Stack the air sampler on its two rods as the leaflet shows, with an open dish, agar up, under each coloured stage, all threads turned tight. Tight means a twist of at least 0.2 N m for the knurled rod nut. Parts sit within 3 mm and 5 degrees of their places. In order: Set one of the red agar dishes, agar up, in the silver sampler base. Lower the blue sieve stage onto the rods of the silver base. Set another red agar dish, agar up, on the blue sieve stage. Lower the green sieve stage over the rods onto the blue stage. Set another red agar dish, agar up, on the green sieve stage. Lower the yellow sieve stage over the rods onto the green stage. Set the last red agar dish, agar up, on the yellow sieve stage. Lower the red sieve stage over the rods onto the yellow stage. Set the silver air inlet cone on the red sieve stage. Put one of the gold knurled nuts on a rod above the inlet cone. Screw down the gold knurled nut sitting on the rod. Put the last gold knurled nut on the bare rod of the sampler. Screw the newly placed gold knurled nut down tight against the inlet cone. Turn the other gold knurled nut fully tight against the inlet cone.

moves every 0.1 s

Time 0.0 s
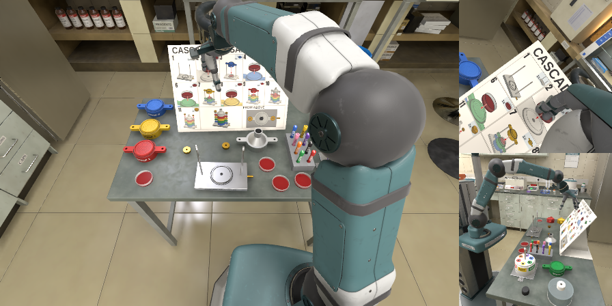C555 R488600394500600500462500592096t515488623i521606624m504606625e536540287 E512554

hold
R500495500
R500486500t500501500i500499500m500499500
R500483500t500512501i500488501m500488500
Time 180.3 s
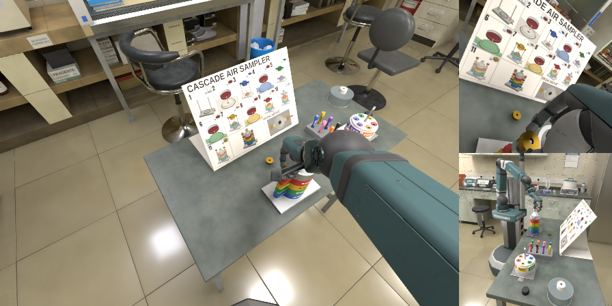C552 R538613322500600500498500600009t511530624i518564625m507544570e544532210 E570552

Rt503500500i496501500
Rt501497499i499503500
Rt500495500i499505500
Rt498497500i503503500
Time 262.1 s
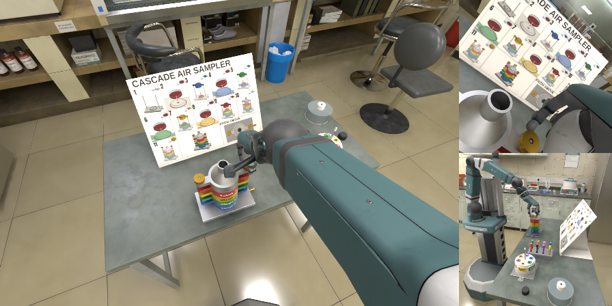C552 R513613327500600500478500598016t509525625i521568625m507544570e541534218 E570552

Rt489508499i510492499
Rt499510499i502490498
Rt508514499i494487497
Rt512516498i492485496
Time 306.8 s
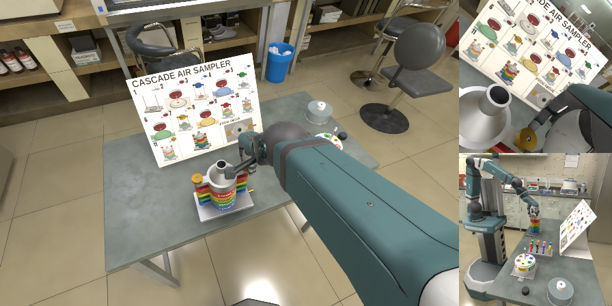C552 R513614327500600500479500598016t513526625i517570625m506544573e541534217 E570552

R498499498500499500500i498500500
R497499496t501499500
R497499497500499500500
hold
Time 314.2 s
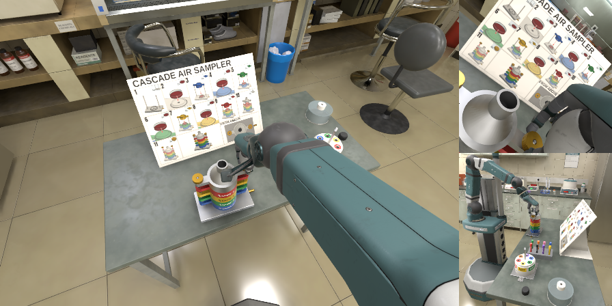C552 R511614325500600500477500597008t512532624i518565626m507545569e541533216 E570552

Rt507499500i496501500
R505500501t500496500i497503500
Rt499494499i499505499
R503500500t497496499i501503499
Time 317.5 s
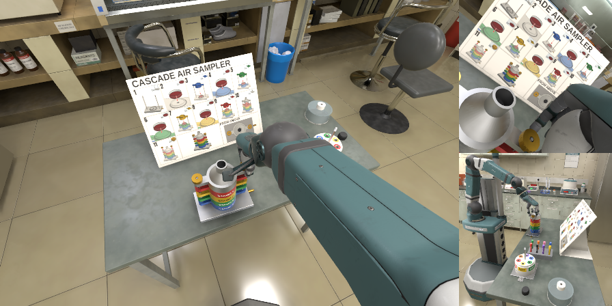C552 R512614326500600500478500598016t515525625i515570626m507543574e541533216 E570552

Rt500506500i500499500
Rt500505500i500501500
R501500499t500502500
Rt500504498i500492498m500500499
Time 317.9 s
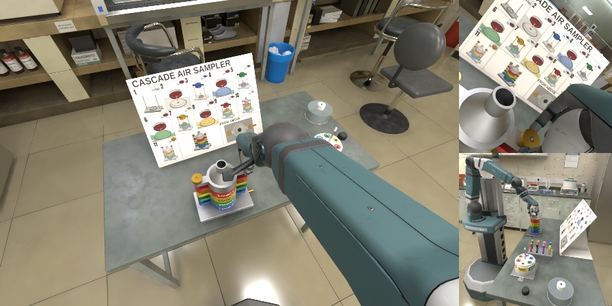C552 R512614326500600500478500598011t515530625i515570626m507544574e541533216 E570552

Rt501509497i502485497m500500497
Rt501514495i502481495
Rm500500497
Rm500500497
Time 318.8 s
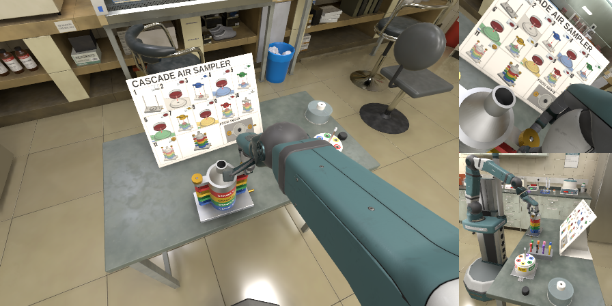C552 R512614326500600500478500598009t516532624i515568625m507544567e541533216 E570552

hold
hold
Ri503483495m500501498
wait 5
Rt501512496i502488497m500500501
Rt500499500i500501500m500500502
Rt499495500i500505500m500500503
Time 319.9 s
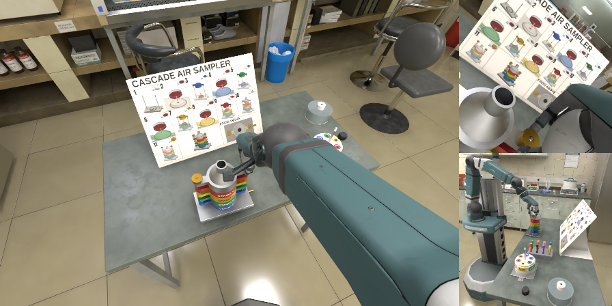C552 R512614326500600500478500598010t516531624i515568625m507545564e541533216 E570552

Rt495496500i505503500
Rt489500500i511500500m500500502
Rt485505500i514495500m500500502
Rt487507500i512493500
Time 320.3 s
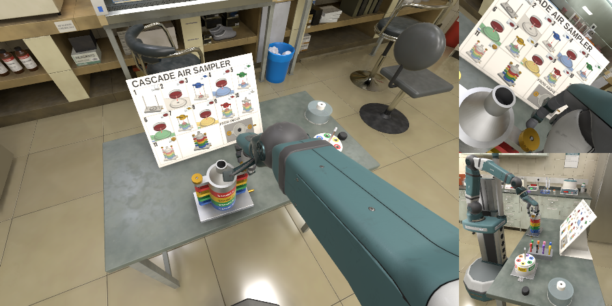C552 R512614326500600500478500598014t508528624i523571626m507545566e541533216 E570552

Rt496509500i504491499m500500502
Rt506513499i497487498
Rt512516497i492484495
Rt514510498i493488496
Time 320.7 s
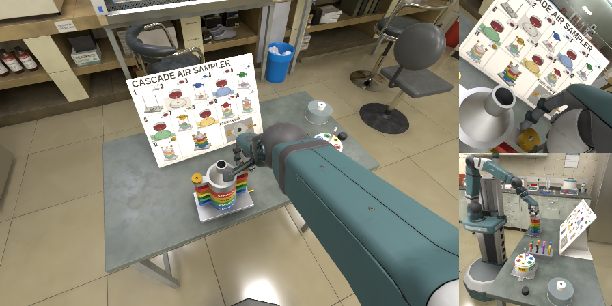C552 R512614326500600500478500598000t502538624i529561625m507545569e541533216 E570552

Rm500500501
Ri494488496
Rt514511497i493488495
Rt515512496i493488495
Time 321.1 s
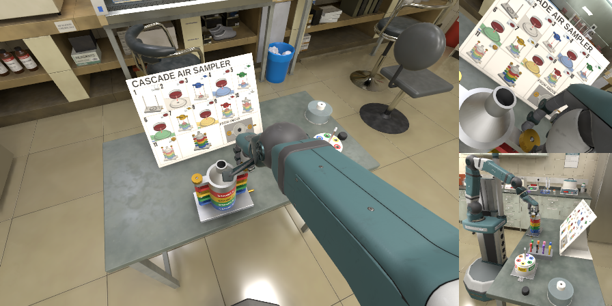C552 R512614325500600500478500597002t503537624i526563626m507545569e541533216 E570552

Rt516513495i493487495
Rt517514495i494486495
Rt518515495i495485495
Rt514517494
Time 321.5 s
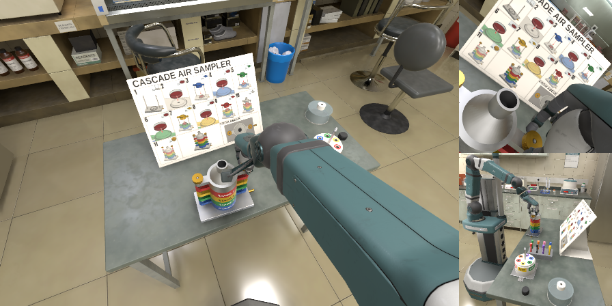C552 R511614325500600500477500597007t511532624i519565626m507545570e541533216 E570552

Rt507499500i496502500
Rt501495500i496506500
R506499501t498491501i497508500
Rt495494500i501505500
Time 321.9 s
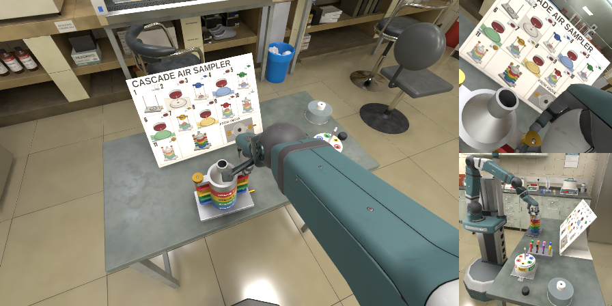C552 R512614326500600500478500598012t519530624i515570626m507545570e541533216 E570552

Rt489498500i508501500
R500500500t484503500i514496500
Rt484507500i515493500
Rt491509500i508492500
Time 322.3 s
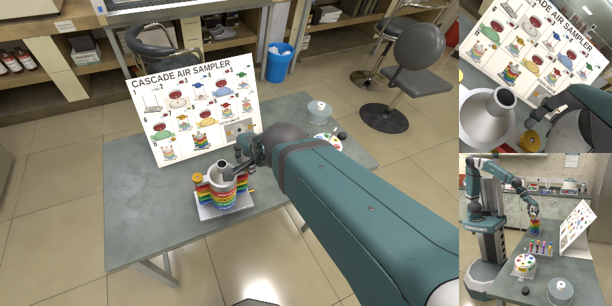C552 R512614326500600500478500598011t503530624i528568626m507545570e541533216 E570552

Rt502512499i500489498
Rt510516498i493485496
Rt513516497i493484495
Rt514511498i494490497
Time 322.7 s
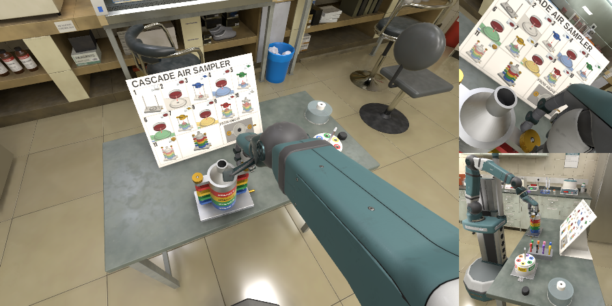C552 R512614326500600500478500598001t501537624i528560625m507545570e541533216 E570552

hold
Rt515511497i494490496
Rt515513496i493489495
Rt516513495i493489495
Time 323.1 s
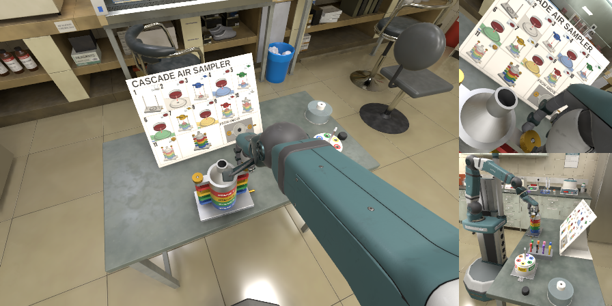C552 R512614326500600500478500597003t502535624i525562625m507545570e541533216 E570552

Rt518514495i494488495
Rt518516494i495487495
hold
Rt506517494i498487496
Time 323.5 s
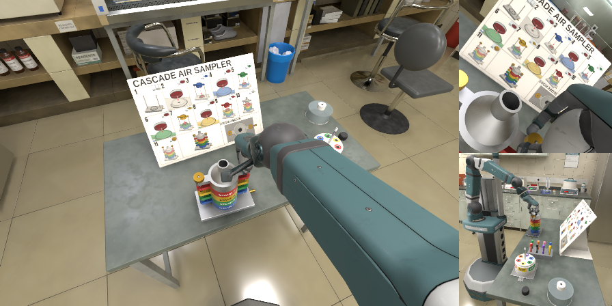C552 R511614325500600500477500597001t520537623i517562625m507545570e541533216 E570552

R506499501t497507498i499493498
Rt495494501i498504500
Rt495484503i498511501
hold
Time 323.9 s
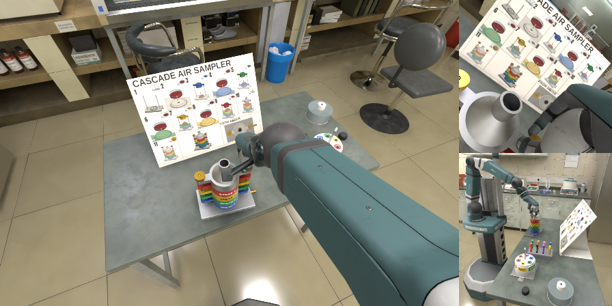C552 R512614326500600500478500597004t522536623i515566625m507545570e541533216 E570552

Rt495491501
hold
R499500500t498499500
Rt501500500
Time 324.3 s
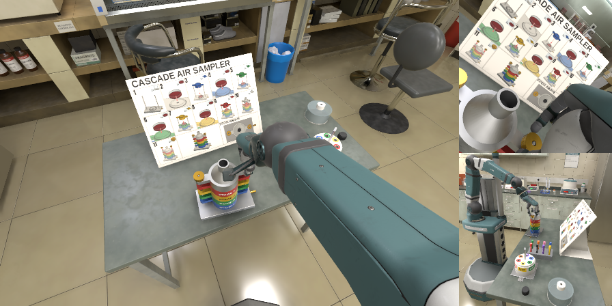C552 R512614326500600500478500598016t517527624i514572625m507545570e541533216 E570552

Rt499498500i500499500m500500502
Rt498497501i501498500m499499504
hold
R502500499t499497500i501500500m499499503
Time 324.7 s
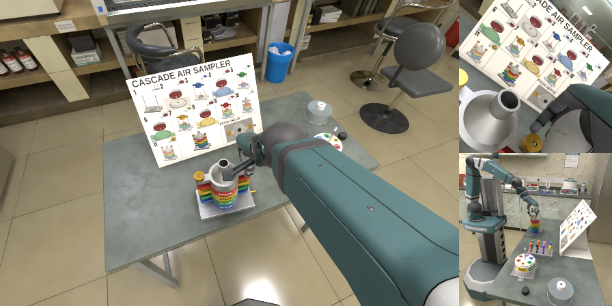C552 R512614326500600500478500598018t515524625i515570625m506544573e541533216 E570552

R505501499500501500500
R507501500t500499500m500500501
R505500500
hold
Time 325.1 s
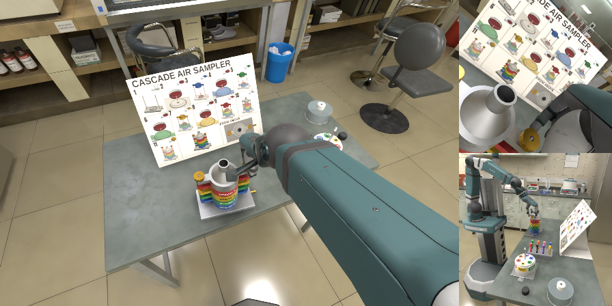C552 R514614326500600500479500598019t515523624i516571625m506543574e541533216 E570552

Ri499499500
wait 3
Rt500505500i500495500
hold
Rt500505500i500497500
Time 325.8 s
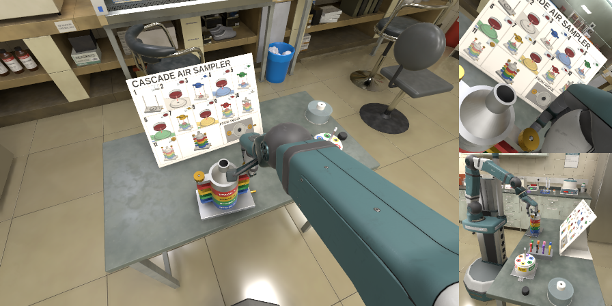C552 R514614326500600500479500598015t515526625i515569626m506543574e541533216 E570552

Rt500505500i500500499
Rt500504500
Rt500504500
R500500500500500500500t500501500i500499500
Rt500504498i501494499m500500499
Rt500506498i501492499m500500497
hold
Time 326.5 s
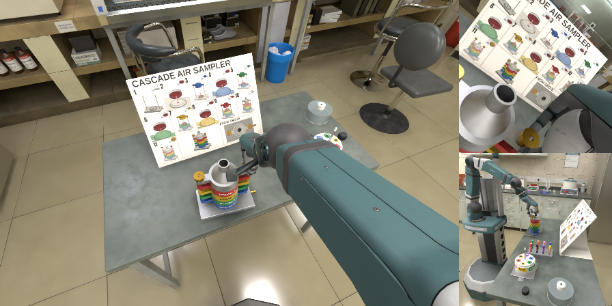C552 R514614326500600500479500598010t515531624i515568625m506543572e541533216 E570552

Rt501506499m500500497
Rt501507499m500500497
Rt501507498i501493498m500500497
Rt501508498i501492498m500500497
Rm500500497
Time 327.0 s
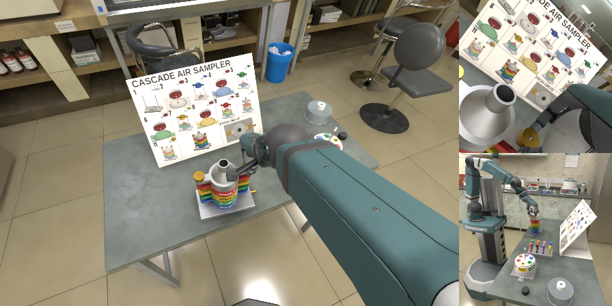C552 R514614326500600500479500598010t515531624i515568625m506544568e541533216 E570552

Rt501509498m500500497
Ri501491498m500500497
Rm500500497
Rm500501498
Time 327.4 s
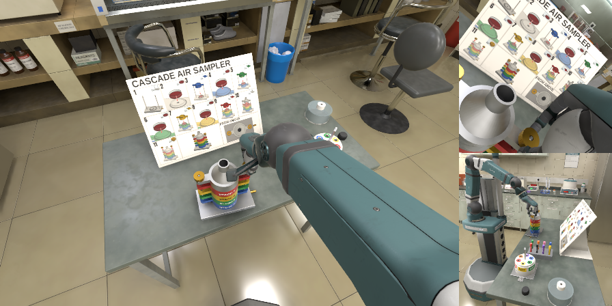C552 R514614326500600500479500598010t515531624i515568625m506544564e541533216 E570552

Rt501510497i501490498m500501498
Rm500501499
hold
Ri502489498
Rt502511497
Ri502489497
Ri502488497
Rt501510497i501490498m500500501
Rt500497500i500504500m500500502
Rt498495500i501505500m500500503
Rt493497500i506503500
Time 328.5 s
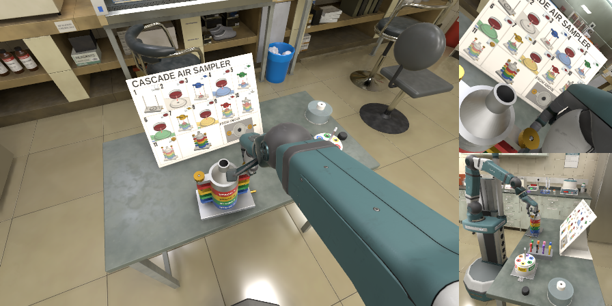C552 R514614326500600500479500598015t514528624i516571625m506545565e541533216 E570552

Rt488501500i512499500m500500502
Rt485506500i514494500m500500502
Rt489508500i510492500
Rt498510499i502490499m500500502
